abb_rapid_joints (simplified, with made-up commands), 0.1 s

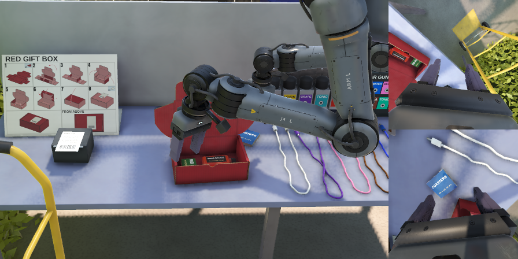R joints -19 4 -7 101 -12 -81 -43, 308 -205 134, 0 0 -100, -89 45 0, 94. L joints -24 -6 13 128 -14 -94 -20, 318 299 283, 17 6 -98, 32 94 11, 60. Torso joints 734. Base. Camera -160 1140 997, 39 -73 -56, -87 -49 2
T_ROB_R: MoveAbsJ [-18.5,4.4,-7.1,100.7,-12.4,-81.5,-42.9], v10, fine, tool0;
T_ROB_R: g_MoveTo 94.0;
T_ROB_L: MoveAbsJ [-23.5,-5.8,12.9,127.7,-14.0,-93.5,-19.5], v10, fine, tool0;
T_ROB_L: g_MoveTo 60.0;
Set_torso [733.9];
Set_base [0.0,0.0,0.0];

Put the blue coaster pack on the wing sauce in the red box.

T_ROB_R: MoveAbsJ [-14.3,5.3,-6.5,93.3,-17.1,-77.9,-48.4], v300, fine, tool0;
T_ROB_L: MoveAbsJ [-23.5,-5.9,12.9,127.7,-14.0,-93.6,-19.6], v10, fine, tool0;
Set_base [0.0,-0.1,0.0];
